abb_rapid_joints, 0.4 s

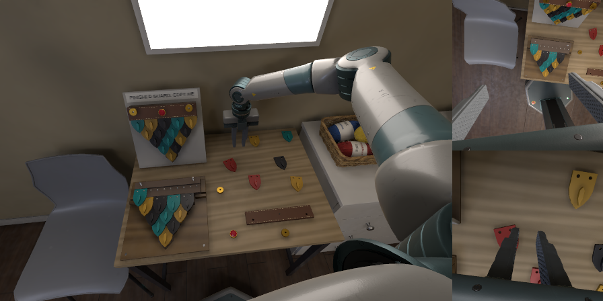R joints 83 38 -112 79 -91 63 -122, 669 -300 92, 0 0 -100, -26 -97 0, 28. L joints 143 20 -124 71 -41 98 -141, 611 169 690, 0 0 -100, 0 -100 0, 128. Torso joints 827. Base. Head -21 50. Camera 128 -29 768, 59 -23 -77, -37 -93 0
T_ROB_R: MoveAbsJ [82.8,38.0,-111.9,79.5,-91.1,63.0,-122.1], vmax, fine, tool0;
T_ROB_R: g_MoveTo 27.9;
T_ROB_L: MoveAbsJ [142.7,20.0,-123.9,70.7,-41.5,98.1,-141.0], vmax, fine, tool0;
T_ROB_L: g_MoveTo 128.0;
Set_torso [827.3];
Set_base [0.0,0.0,0.0];
Set_head [-21.5,50.0];

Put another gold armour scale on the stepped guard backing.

T_ROB_R: MoveAbsJ [78.1,38.4,-108.7,60.3,-85.5,62.5,-142.4], vmax, fine, tool0;
T_ROB_L: MoveAbsJ [142.7,20.0,-123.9,70.6,-41.5,98.1,-141.0], vmax, fine, tool0;
Set_base [0.1,0.0,0.0];
